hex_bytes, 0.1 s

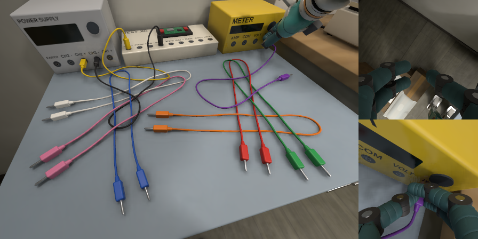R 277 196 462, 3 72 69, 70 -51 51, 0, tips 0 -7 144, 12 -4 141, -12 12 147. L -496 -2 149, -33 94 5, 66 20 72, 18, tips 0 18 146, 12 -18 147, -12 -17 147. Base. Head -15 52. Camera 237, 0 79 61, 100 0 0

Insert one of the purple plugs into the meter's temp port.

800800800800800800FFF8007DC80980081880880082C80A800800800800800800DAF800800800800800800800800800800800800800800
